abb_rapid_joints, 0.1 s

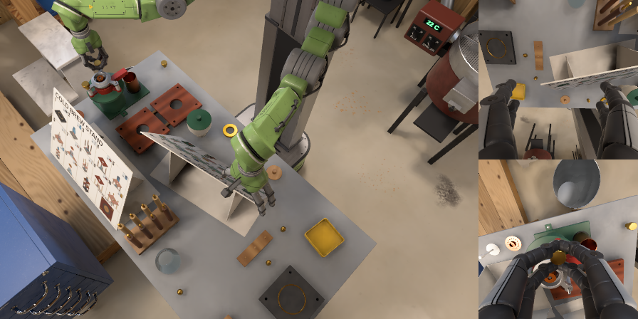R joints 29 15 30 57 134 129 -62, 515 -435 177, 0 0 -100, -98 22 1, 0, tips 19 -3 145, 18 6 147, -18 4 145, -18 -5 145. L joints 18 -9 86 35 121 146 -166, 503 331 314, 0 0 -100, 0 -100 0, 126, tips 18 74 147, 18 -74 147, -18 -74 147, -18 74 147. Torso joints 828. Base. Camera 762 533 1188, -31 -29 -90, -72 70 3
T_ROB_R: MoveAbsJ [28.7,15.4,29.8,57.4,133.8,128.8,-62.4], vmax, fine, tool0;
T_ROB_R: g_MoveTo 0.0;
T_ROB_R: Set_thumb [18.9,-2.5,145.2];
T_ROB_R: Set_index [18.4,5.8,147.0];
T_ROB_R: Set_middle [-18.4,3.5,145.3];
T_ROB_R: Set_ring [-18.4,-5.2,145.2];
T_ROB_L: MoveAbsJ [17.7,-9.4,86.3,35.0,121.1,146.3,-166.5], vmax, fine, tool0;
T_ROB_L: g_MoveTo 126.1;
T_ROB_L: Set_thumb [18.4,74.0,146.6];
T_ROB_L: Set_index [18.4,-74.1,146.5];
T_ROB_L: Set_middle [-18.4,-74.1,146.5];
T_ROB_L: Set_ring [-18.4,74.1,146.5];
Set_torso [827.8];
Set_base [0.0,0.0,0.0];

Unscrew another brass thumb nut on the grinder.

T_ROB_R: MoveAbsJ [28.6,14.0,33.6,54.2,134.4,127.6,-91.5], vmax, fine, tool0;
T_ROB_R: Set_thumb [18.1,32.7,116.4];
T_ROB_R: Set_index [18.4,-45.1,98.2];
T_ROB_R: Set_middle [-18.4,-42.4,100.1];
T_ROB_R: Set_ring [-18.4,41.0,102.2];
T_ROB_L: MoveAbsJ [17.7,-9.4,86.3,35.0,121.2,146.3,-166.5], vmax, fine, tool0;
Set_base [0.1,-0.2,0.0];
